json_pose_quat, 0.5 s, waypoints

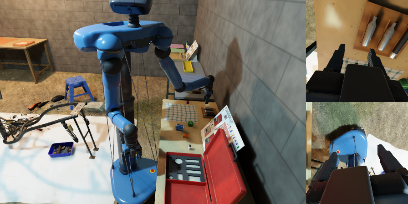R 299 -286 93, 0 0 -100, -34 -94 0, 94. L 254 684 86, 0 0 -100, 68 -73 0, 56. Base. Camera 927 -796 980, -58 63 -51, 73 69 2
{"right": {"position": [0.299, -0.286, 0.093], "rotation": [0.001, -0.985, 0.173, -0.001], "gripper": 0.094}, "left": {"position": [0.254, 0.684, 0.086], "rotation": [0.000, -0.930, -0.368, 0.000], "gripper": 0.056}, "base": [0.000, 0.000, 0.000]}

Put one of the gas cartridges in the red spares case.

{"right": {"position": [0.298, -0.285, 0.094], "rotation": [0.000, -0.985, 0.173, -0.002]}, "left": {"position": [0.253, 0.685, 0.086], "rotation": [-0.001, -0.930, -0.368, 0.000]}, "base": [0.013, -0.016, -0.093]}
